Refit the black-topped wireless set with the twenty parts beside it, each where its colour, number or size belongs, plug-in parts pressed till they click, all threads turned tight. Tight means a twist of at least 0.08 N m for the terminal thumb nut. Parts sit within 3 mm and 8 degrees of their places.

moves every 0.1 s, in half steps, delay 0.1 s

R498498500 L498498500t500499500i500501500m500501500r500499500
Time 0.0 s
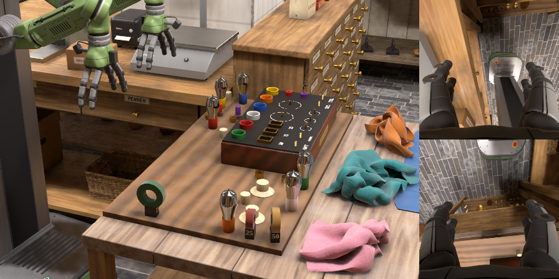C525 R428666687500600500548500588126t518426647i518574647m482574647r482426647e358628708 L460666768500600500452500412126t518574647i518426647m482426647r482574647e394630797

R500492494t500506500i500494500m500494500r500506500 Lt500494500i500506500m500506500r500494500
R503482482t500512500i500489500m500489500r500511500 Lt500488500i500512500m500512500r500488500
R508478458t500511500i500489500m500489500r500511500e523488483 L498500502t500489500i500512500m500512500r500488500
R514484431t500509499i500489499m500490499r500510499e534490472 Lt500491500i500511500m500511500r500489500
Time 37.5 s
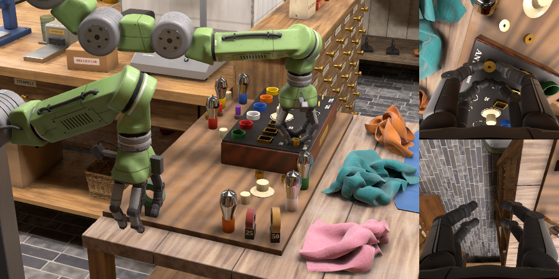C525 R469662521500600500538500592040t518472646i518528646m482528646r482472646e400623547 L557675636500600507400500497016t518516646i518484646m482495646r482506646e480609641

L502498500500540498500
L506498498500570498500
L508498496500594500500
L510498493500608500500
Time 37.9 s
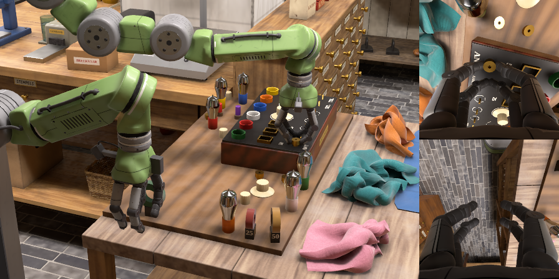C525 R469662521500600500538500592040t518472646i518528646m482528646r482472646e400623547 L558675636503600507405500531015t518516646i518485646m482495646r482505645e479611641

L509498490500612500500
L507498488500614500500
L505498486500614500500
L501498484500614500500
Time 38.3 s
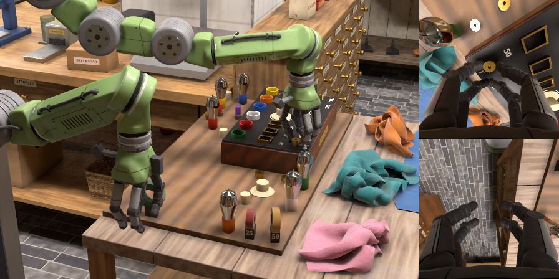C525 R469662521500600500538500592040t518472646i518528646m482528646r482472646e400623547 L561675634506600503456500590015t518516646i518485646m482495646r482505645e480613641

L497498484500614498500
L495498486500614498500
L491498485500614500500
L489498487502614500500
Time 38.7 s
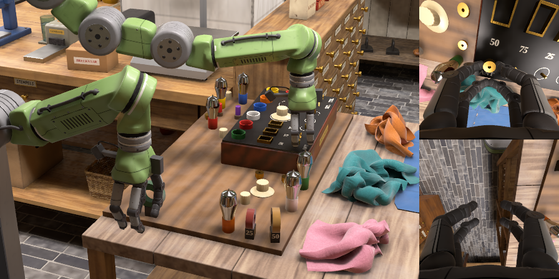C525 R469662521500600500538500592040t518472646i518528646m482528646r482472646e400623547 L561675630507600497534500594015t518516646i518484646m482495646r482505645e480615641

L487498489500614500500
L484498491500614500500
L482498495500614500500
Re504498498 L480498497500614498500e502512498
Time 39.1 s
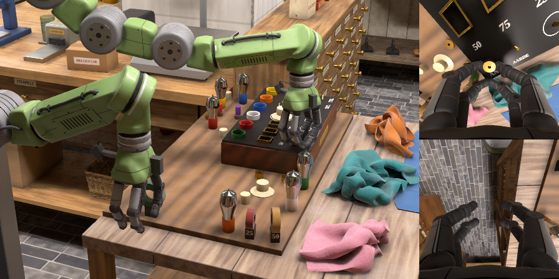C525 R469662521500600500538500592040t518472646i518528646m482528646r482472646e400623547 L559675628503600494587500549015t518516646i518484646m482495646r482505645e480616641

L480498501500614500500
L482498503500604500500
L486498505500588500500
L490498503500558500500
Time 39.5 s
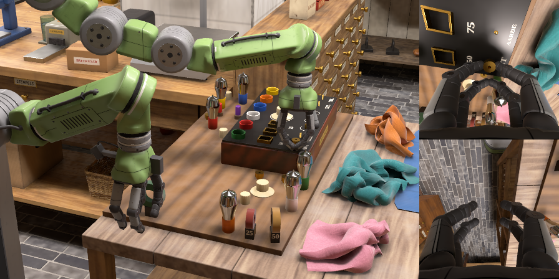C525 R469662521500600500538500592040t518472646i518528646m482528646r482472646e399623547 L555675628498600493594500465015t518516646i518485646m482495646r482505645e480618641

L494498502500528500500
hold
hold
Lt500489496i500516494m500515493r500485493
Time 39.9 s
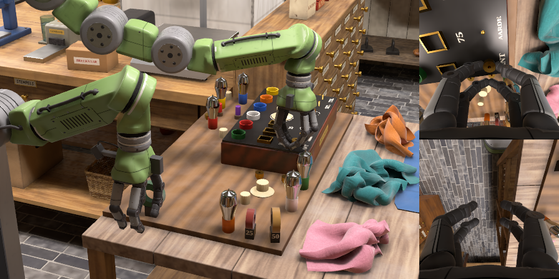C525 R469662521500600500538500592040t518472646i518528646m482528646r482472646e400623547 L554675628496600494585500447015t518516646i518484646m482495646r482505645e480618641

Lt500496499i500506498m500505498r500495498
Lt500501500i500499500m500499500r500501500
Lt500501500i500499500m500499500r500501500
Lt500502500i500499500m500498500r500502500
Lt500502500i500498500m500498500r500502500
Lt500506500i500495500m500493500r500507500
Lt500507500i500491500m500485500r500514500
Lt500504500i500494500r500513500
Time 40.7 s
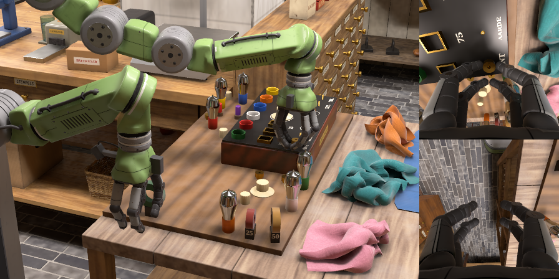C525 R469662521500600500538500592040t518472646i518528646m482528646r482472646e399623547 L555675628496600494585500448026t518521647i518479647m482489646r482511646e480618641

Li500498500r500510501
L496496500500496500500i500501500
L500494500500474500500i500502500
L504492498500446500500r500501500
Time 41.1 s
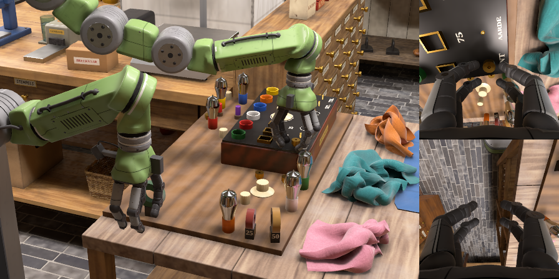C525 R469662521500600500538500592040t518472646i518528646m482528646r482472646e399623547 L555675628496600494587500450032t518524647i518476647m482477646r482523647e480618641

L508494496500416500500m500499500
L510496497500396500500
L512498501500388500500
L512498505500388500500
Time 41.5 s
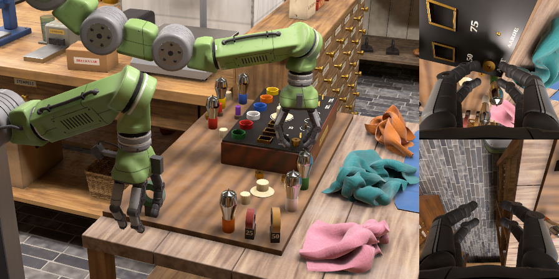C525 R469662521500600500538500592040t518472646i518528646m482528646r482472646e399623547 L557674627500600493600500510031t518524647i518477647m482477646r482523647e480616641

L512498507500386500500
L510496509500386498500
L507496512500386498500
L503498514500386500500
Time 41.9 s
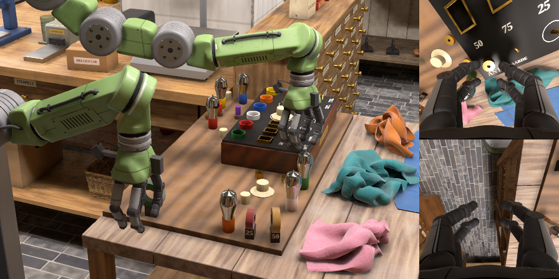C525 R469662521500600500538500592040t518472646i518528646m482528646r482472646e399623547 L560674629506600496562500579031t518524647i518477647m482476646r482523647e479615641

L501498514500386500500
L499498514500388500500
L495498516500388500500
L493496516500386500500
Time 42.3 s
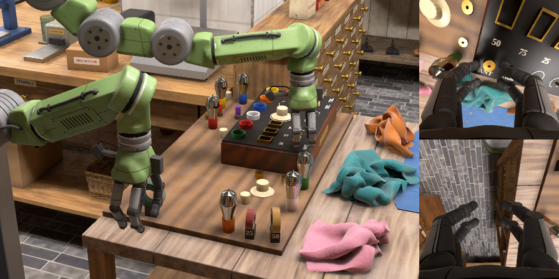C525 R469662521500600500538500592040t518472646i518528646m482528646r482472646e399623547 L561674632507600500495500600031t518524647i518477647m482476646r482523647e480612641

L489496515500386500500
L485498513500386500500
L483500511500386500500
L484500507500390500500
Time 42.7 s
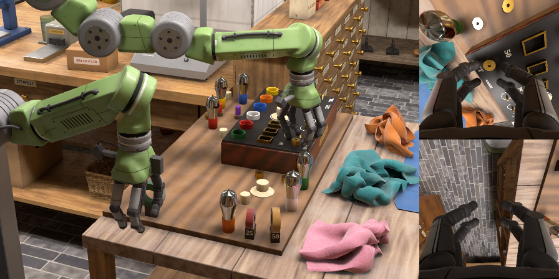C525 R469662521500600500538500592040t518472646i518528646m482528646r482472646e399623547 L559674636504600506418500557031t518524647i518477647m482476646r482523646e480607641

L484500503500404498500
L484500501500426500500t500497500i500503500m500502500r500497500
L490500499500458500500t500495500i500505500m500504500r500495500
L496496500t500495500i500505500
